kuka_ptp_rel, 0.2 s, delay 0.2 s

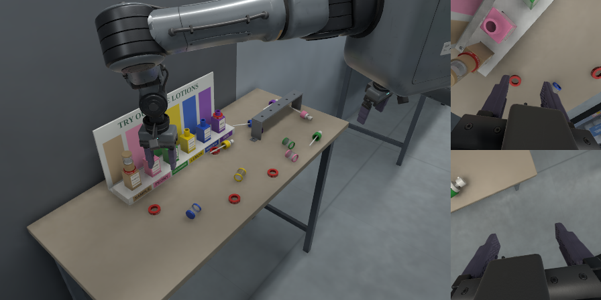R joints -29 10 -7 129 -5 -89 1, 299 -237 933, 19 -6 -98, 25 -96 11, 94. L joints 70 89 -105 105 -55 -9 74, 297 523 952, 0 0 -100, -49 -87 0, 54. Torso joints 579. Base. Camera -517 669 1611, 73 -31 -60, -39 -92 0

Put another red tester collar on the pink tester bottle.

R: PTP_REL {A1 -0.02, A2 0.05, A3 -0.07, A4 -0.01, A5 0.01, A6 0.03, A7 0.07}
L: PTP_REL {A1 -3.78, A2 -2.19, A3 -2.71, A4 -4.73, A5 6.71, A6 1.67, A7 -5.65}
